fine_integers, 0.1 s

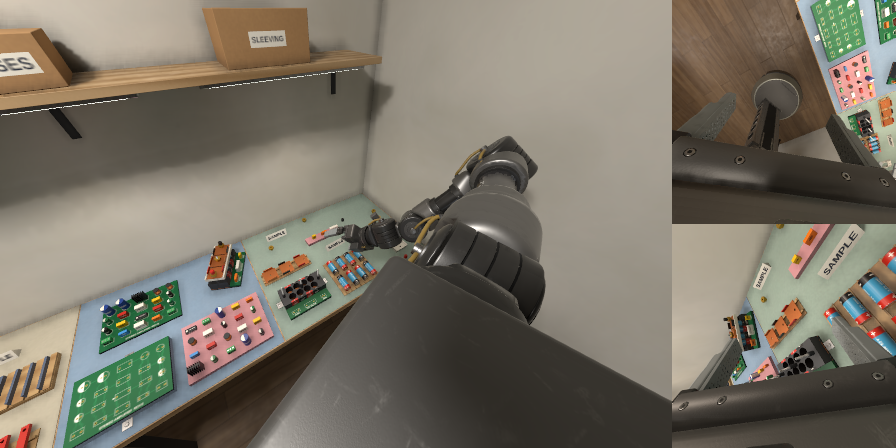R 422 -502 200, 77 6 -63, -52 -52 -68, 110. L 420 290 558, 0 0 -100, 50 -87 0, 110. Base. Head -52 44. Camera 101 -65 806, 44 -57 -69, -79 -61 0
42243,-50167,20041,-21822,11811,-9874,11000,42037,28983,55848,30318,8097,-46,11000,0,0,0,-9097,7647

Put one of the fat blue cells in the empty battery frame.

40968,-49431,17411,-23380,10410,-11364,11000,42030,28995,55852,30318,8098,-44,11000,-1,0,-1,-9097,7647
